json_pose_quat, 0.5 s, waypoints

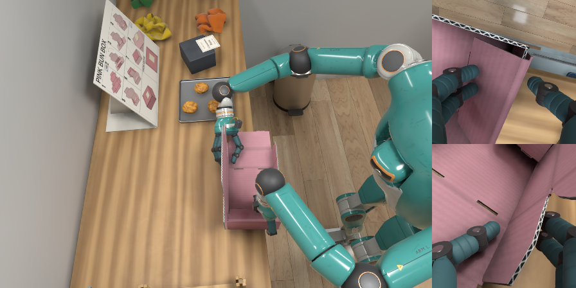R 571 -165 20, 4 85 -53, 84 26 48, 25, tips 0 -13 141, 12 31 147, -12 27 147. L 505 75 58, -1 2 -100, -9 100 2, 56, tips 0 36 146, 12 -36 147, -12 -38 147. Base. Camera 654 468 1115, -3 -54 -84, -99 15 -5
{"right": {"position": [0.571, -0.165, 0.020], "rotation": [0.216, -0.423, -0.764, -0.437], "gripper": 0.025, "thumb": [0.000, -0.013, 0.141], "index": [0.012, 0.031, 0.147], "middle": [-0.012, 0.027, 0.147]}, "left": {"position": [0.505, 0.075, 0.058], "rotation": [0.003, 0.047, -0.999, -0.008], "gripper": 0.056, "thumb": [0.000, 0.036, 0.146], "index": [0.012, -0.036, 0.147], "middle": [-0.012, -0.038, 0.147]}, "base": [0.000, 0.000, 0.000]}

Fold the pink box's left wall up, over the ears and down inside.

{"right": {"position": [0.572, -0.166, 0.007], "rotation": [0.213, -0.424, -0.766, -0.433], "gripper": 0.033, "thumb": [0.000, -0.023, 0.145], "index": [0.012, 0.028, 0.146], "middle": [-0.012, 0.027, 0.146]}, "left": {"position": [0.517, 0.067, 0.052], "rotation": [-0.014, -0.075, -0.997, 0.000], "gripper": 0.051, "thumb": [0.000, 0.032, 0.146], "index": [0.012, -0.031, 0.147], "middle": [-0.012, -0.039, 0.146]}}
